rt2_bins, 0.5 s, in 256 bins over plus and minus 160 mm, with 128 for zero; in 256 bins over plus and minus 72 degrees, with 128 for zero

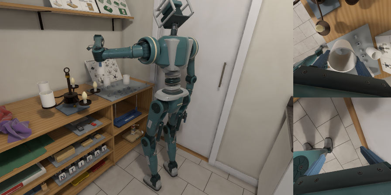R 83 -329 482, 0 0 -100, 0 -100 0, 110. L 515 353 1110, 0 -1 -100, 91 -41 0, 74. Base. Camera -803 906 1421, 70 -58 -41, -62 -78 5

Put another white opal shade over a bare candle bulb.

0 128 128 128 128 128 128 0 128 128 128 128 128 128 103 124 133 144
